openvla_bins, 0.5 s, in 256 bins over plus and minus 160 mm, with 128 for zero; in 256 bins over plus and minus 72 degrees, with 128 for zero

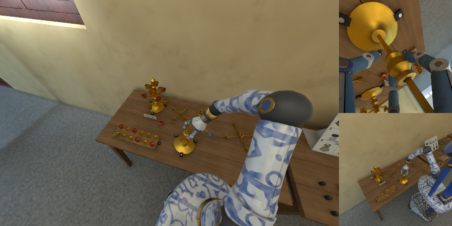R 117 129 765, -52 62 59, -83 -19 -53, 47, tips 0 -39 147, 26 11 146, -25 9 145. Base. Camera 829, 0 -63 -78

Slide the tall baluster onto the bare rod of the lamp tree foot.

128 162 170 128 128 128 58 128 128 128 128 128 128 128 128 128 128 128 128
